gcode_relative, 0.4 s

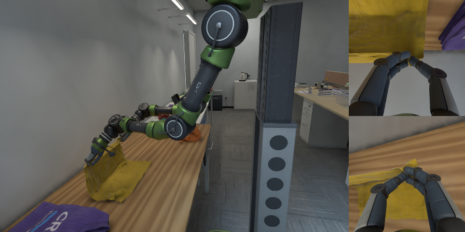R 721 -151 959, 61 13 -78, -4 -98 -19, 0, tips 0 -6 144, 12 3 146, -12 3 146. L 723 154 960, 59 0 -81, 7 100 6, 0, tips 0 12 144, 12 -2 146, -12 -2 146. Base. Camera 86 885 1411, 25 -93 -27, -97 -24 -6

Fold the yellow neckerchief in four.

T1 G91 G1 X1.0 Y0.1 Z-0.6 A0.2 B0.0 C0.2 S0.0
T2 G91 G1 X0.5 Y0.1 Z-1.3 A0.0 B0.0 C0.0 S0.1
